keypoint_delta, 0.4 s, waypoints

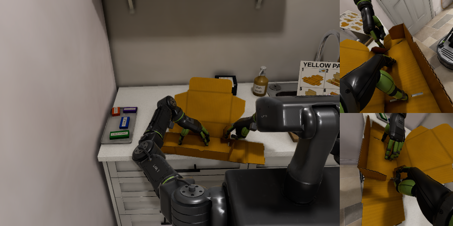R 272 791 921, 0 100 -1, -73 0 68, 0, tips 33 78 95, 29 111 121, 5 40 64, -10 38 59, -22 38 54. L 72 819 954, 3 100 1, -100 3 8, 96, tips 15 12 122, 21 -106 124, 4 -107 125, -13 -107 122, -28 -104 102. Base. Camera 1744, -2 56 82, 100 4 0

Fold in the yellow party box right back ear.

R556502454495500504493499501t500500501i500499500m500500501r500500500l500500500 L499483500501498496492501495t498496501m501507502 B500500500
